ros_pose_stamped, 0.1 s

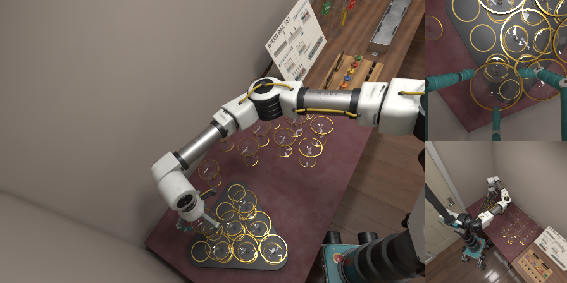R 617 -84 163, 0 0 -100, -5 100 0, 80, tips 0 -46 199, 41 24 199, -40 24 199. Base. Camera 378 147 1069, 21 -51 -83, -98 -7 -20
pose: {position: {x: 0.6171, y: -0.0838, z: 0.1629}, orientation: {x: -0.027, y: 1.000, z: 0.000, w: 0.000}}
gripper: {position: 0.0803}
thumb: {thumb_x: 0.0000, thumb_y: -0.0461, thumb_z: 0.1988}
index: {index_x: 0.0405, index_y: 0.0236, index_z: 0.1993}
middle: {middle_x: -0.0403, middle_y: 0.0236, middle_z: 0.1992}
base: {forward: 0.0000, left: 0.0000, turn_left: 0.000}

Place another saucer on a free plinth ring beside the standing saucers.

pose: {position: {x: 0.6173, y: -0.0842, z: 0.1606}, orientation: {x: -0.027, y: 1.000, z: 0.001, w: 0.001}}
gripper: {position: 0.0656}
thumb: {thumb_x: 0.0000, thumb_y: -0.0306, thumb_z: 0.1968}
index: {index_x: 0.0192, index_y: 0.0110, index_z: 0.1953}
middle: {middle_x: -0.0192, middle_y: 0.0107, middle_z: 0.1953}
base: {forward: -0.0001, left: -0.0002, turn_left: 0.000}
